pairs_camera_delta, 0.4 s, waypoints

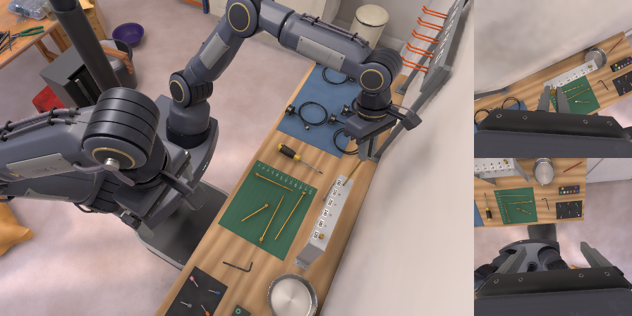R -121 77 518, 1 49 87, -49 76 -42, 110. L 317 -11 725, 18 72 67, -87 44 -23, 11. Base. Camera 1036, -1 -49 -87

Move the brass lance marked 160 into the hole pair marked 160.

R: rotation rx=+0.0 ry=+0.1 rz=+0.0 | L: position x=+0 y=+4 z=+8 rotation rx=-0.1 ry=+0.0 rz=+0.0 grip=-11 | base forward=+0 left=+0 turn_left=+0.0
